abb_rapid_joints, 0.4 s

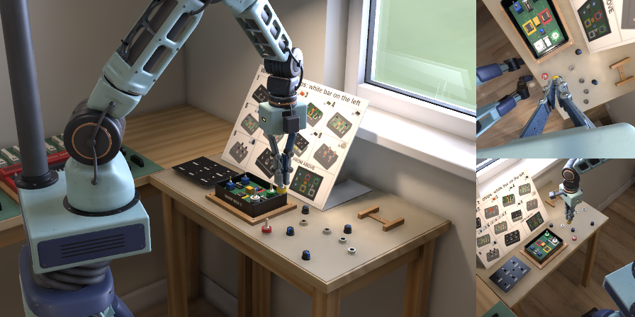R joints 18 32 39 113 -29 44 -57, 467 100 941, 1 0 -100, 100 7 1, 4. Torso joints 383. Base. Camera -163 -1256 1650, 33 85 -41, 93 -36 0
MoveAbsJ [18.1,32.1,38.5,112.7,-28.6,44.3,-56.7], vmax, fine, tool0;
g_MoveTo 4.2;
Set_torso [383.3];
Set_base [0.0,0.0,0.0];

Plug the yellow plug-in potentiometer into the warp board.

MoveAbsJ [4.3,33.3,38.6,111.7,-28.5,44.4,-44.2], vmax, fine, tool0;
g_MoveTo 0.0;
Set_base [0.1,0.0,0.0];
